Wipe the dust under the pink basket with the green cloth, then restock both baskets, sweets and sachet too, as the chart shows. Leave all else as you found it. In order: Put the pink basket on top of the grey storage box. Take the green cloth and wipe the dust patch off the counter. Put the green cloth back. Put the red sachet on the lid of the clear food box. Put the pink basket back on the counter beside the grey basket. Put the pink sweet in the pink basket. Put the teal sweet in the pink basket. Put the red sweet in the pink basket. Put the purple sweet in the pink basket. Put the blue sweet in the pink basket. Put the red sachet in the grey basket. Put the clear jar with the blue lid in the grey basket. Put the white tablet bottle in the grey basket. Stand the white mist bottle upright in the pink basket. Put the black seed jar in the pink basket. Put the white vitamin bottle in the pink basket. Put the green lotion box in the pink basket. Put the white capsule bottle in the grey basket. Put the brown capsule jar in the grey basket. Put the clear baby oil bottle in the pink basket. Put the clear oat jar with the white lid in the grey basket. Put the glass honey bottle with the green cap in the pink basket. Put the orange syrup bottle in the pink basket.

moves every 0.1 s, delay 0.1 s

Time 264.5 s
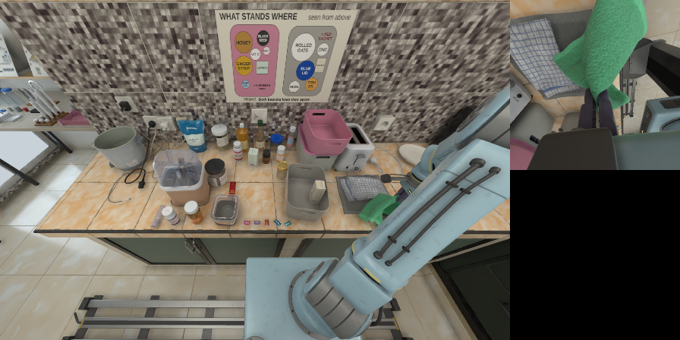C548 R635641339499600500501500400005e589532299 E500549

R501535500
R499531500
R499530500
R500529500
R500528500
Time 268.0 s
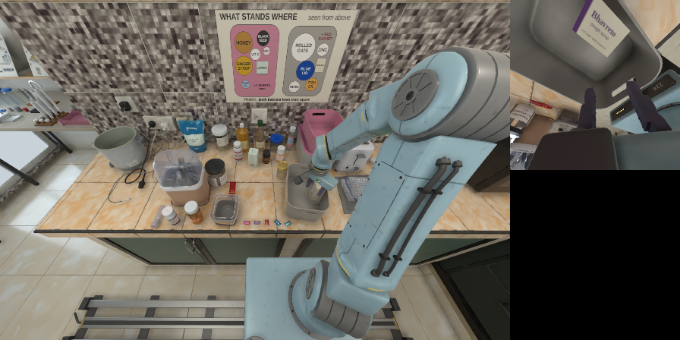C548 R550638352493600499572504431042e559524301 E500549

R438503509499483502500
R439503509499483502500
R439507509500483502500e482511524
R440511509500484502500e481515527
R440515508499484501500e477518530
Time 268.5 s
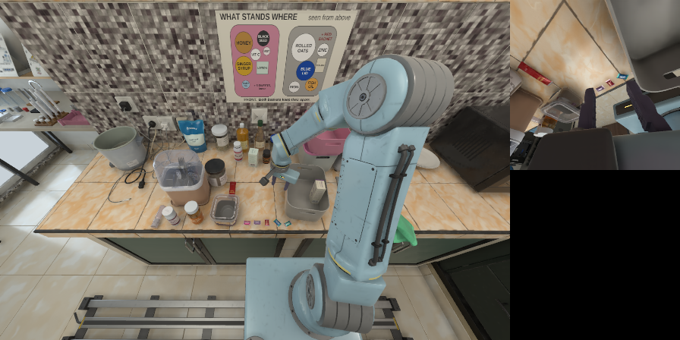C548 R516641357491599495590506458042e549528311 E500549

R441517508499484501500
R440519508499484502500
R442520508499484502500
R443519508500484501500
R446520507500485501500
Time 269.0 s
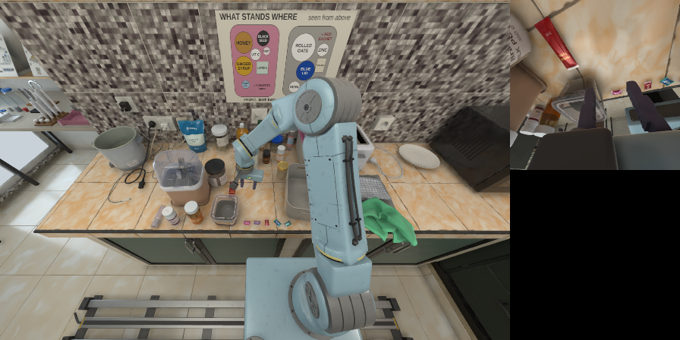C548 R484650361491599490599508487042e533540328 E500549

R458525505499489501500
R474530504499493501500
R489528502
R498524500501499500500
R501513500
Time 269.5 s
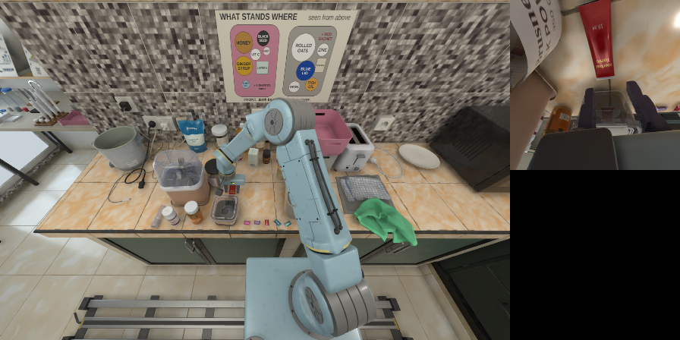C548 R467664363492599487600508502042e519555338 E500549

hold
hold
R500492502501501500500
R499485505503501500500
R498480509507502500500
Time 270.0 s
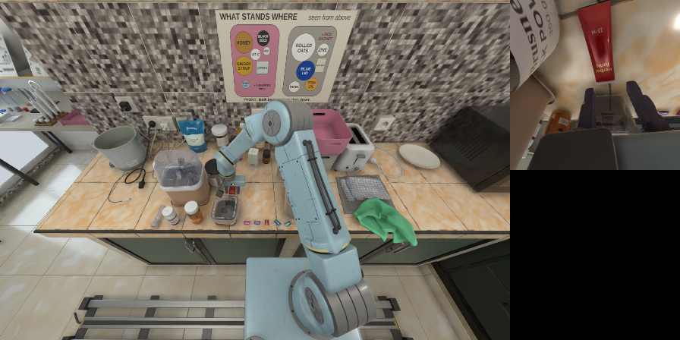C548 R468664364492599489600508501042e518555338 E500549

R497482512509503500500
R497495509507503500500
R499508505
R500509502
hold
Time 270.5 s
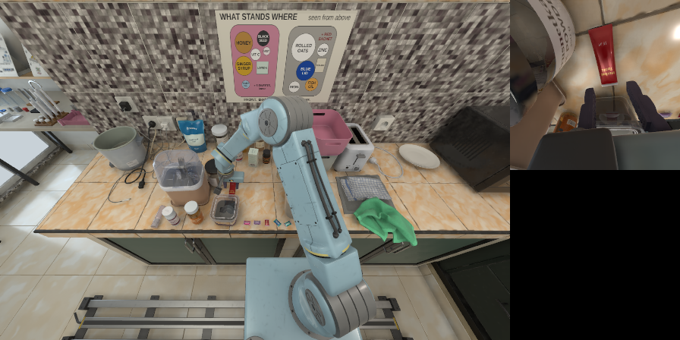C548 R467661368492600499600508498042e516551334 E500549

R500500500501500500500
hold
R500500500
R500499499499500500500
R500498496496500500500
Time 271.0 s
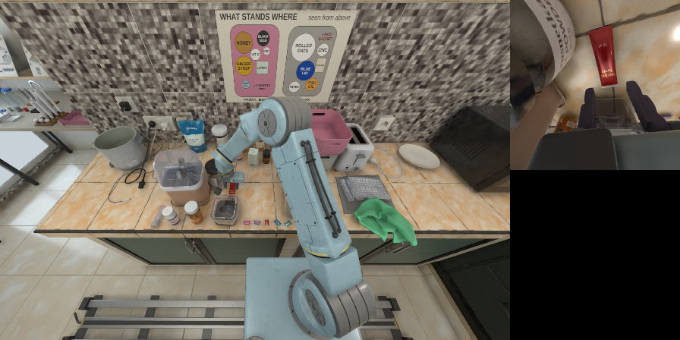C548 R467661368492600500600508499042e515552334 E500549

R500496493493499500500e511503507
R500495492492499500500
R500495493493499501500
R499498495496500501500
R500500498498500500500
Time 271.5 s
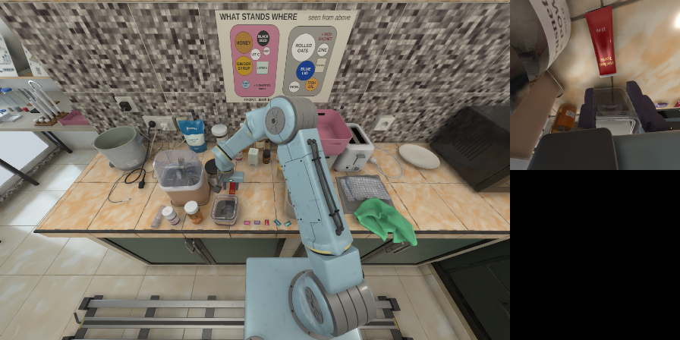C548 R466659364491599489600509499042e520553337 E500549

hold
hold
R501508499
R502517498500499500500
R501523499
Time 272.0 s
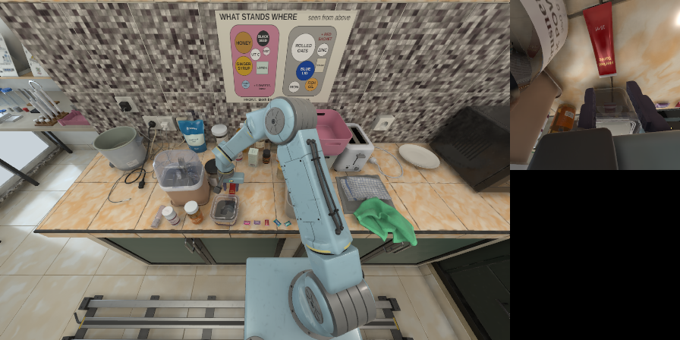C548 R467662364491599488600509499042e520554338 E500549

R501525500
R500521500
R500514500
R500509500
R500508500
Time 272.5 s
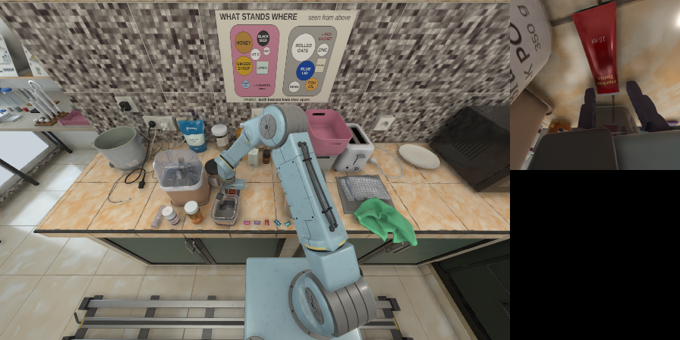C548 R467672364491599488600509500042e517560342 E500549

hold
hold
R500505500500500501460
R500505500500500502460
R499505500500500502460
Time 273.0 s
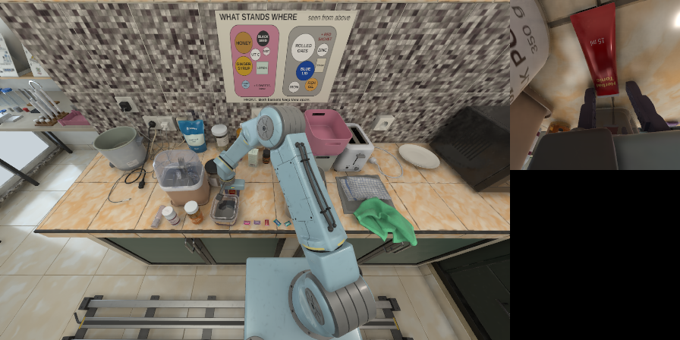C548 R467672364493599488600507499040e515561342 E500549

hold
hold
hold
R498503499
R498494499
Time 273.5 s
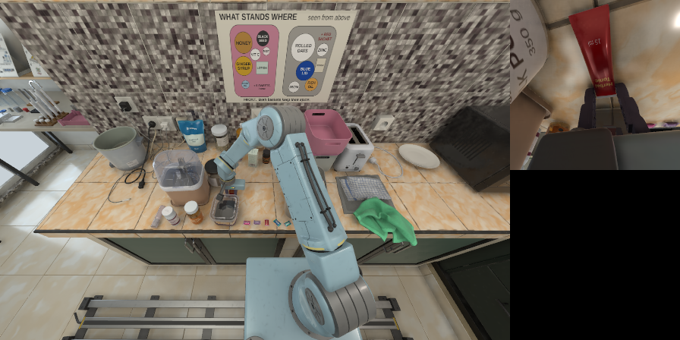C548 R467673364493599489600507499028e515560341 E500549

R498482499
R499466500
R500455499
R498450493499503500500
R496451484499508500500
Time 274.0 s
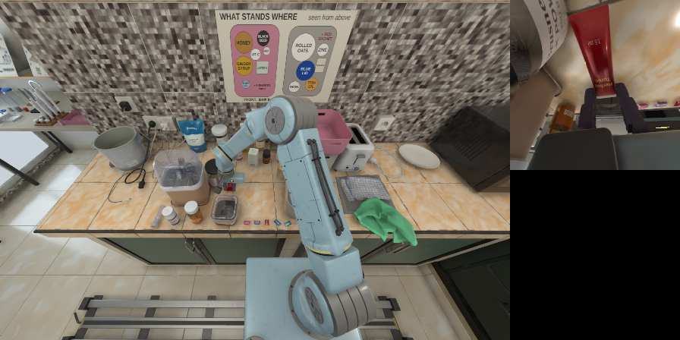C548 R467657363491599488600509499028e519552336 E500549

R493466466500517500500e502470468
R489484451500524500500e494473465
R488496447500526500500e487478466
R489501452500524500500
R492503465500518500500
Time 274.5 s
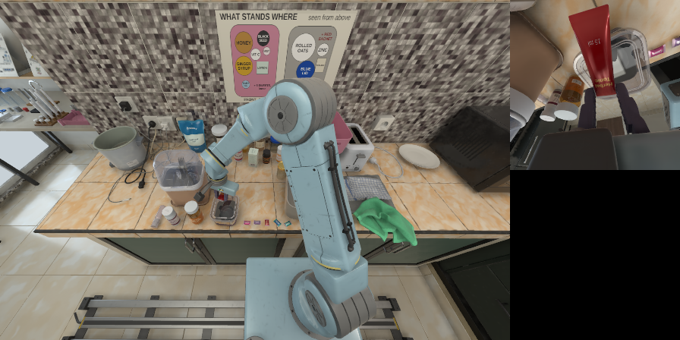C548 R462645342487599492592509463028e519537319 E500549

R495503477500511500500
R498502489499505500500
hold
hold
R500500500
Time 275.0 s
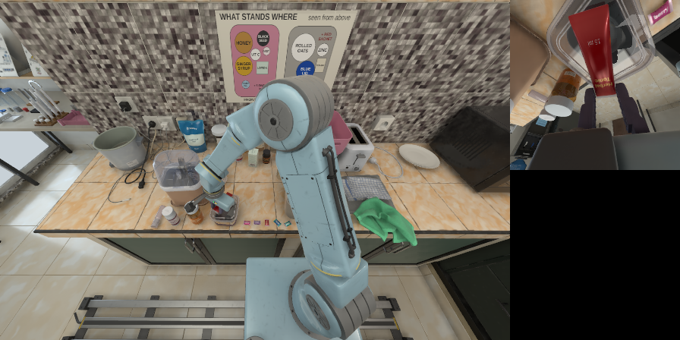C548 R460646333486599493586509449028e515534312 E500549

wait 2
R500506500
R500512500
R500513500
R500511500
R500509500
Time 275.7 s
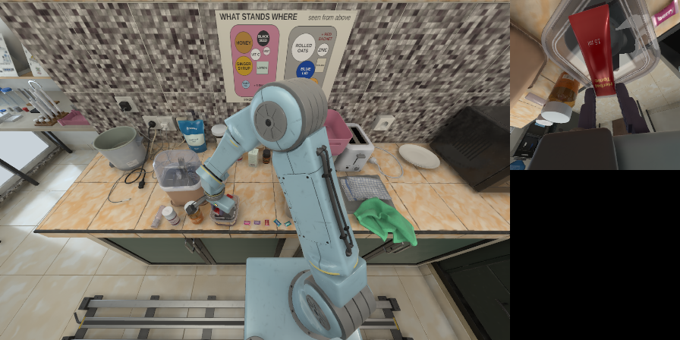C548 R460650333486599493586509449028e513536314 E500549

R500507500
R500504500
R500502500
hold
hold
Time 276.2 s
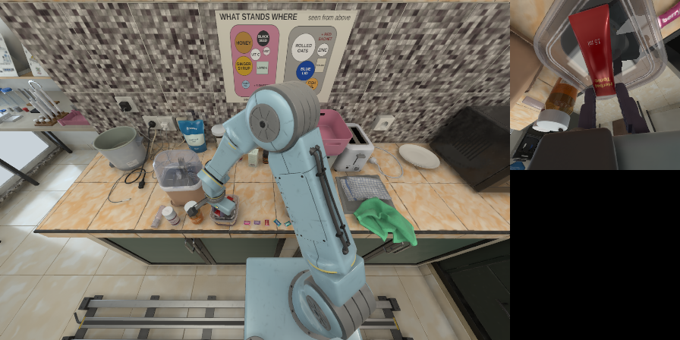C548 R460653333486599493586509449028e511537315 E500549

R500500500500500500510
hold
hold
hold
R500498500
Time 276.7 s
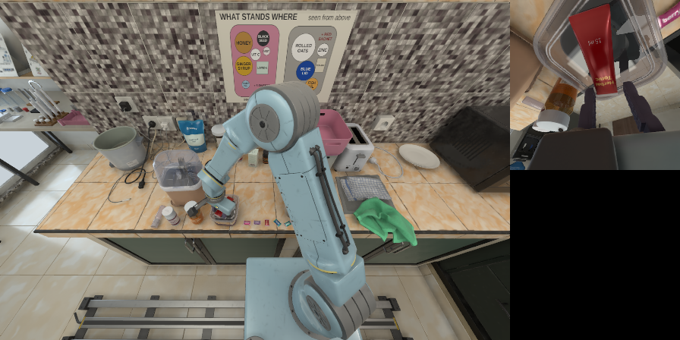C548 R460653333486599493586509449038e511537315 E500549

R500491501
R500483503
R507476509501499499500
R516472516501498499486
R527471525500496498500
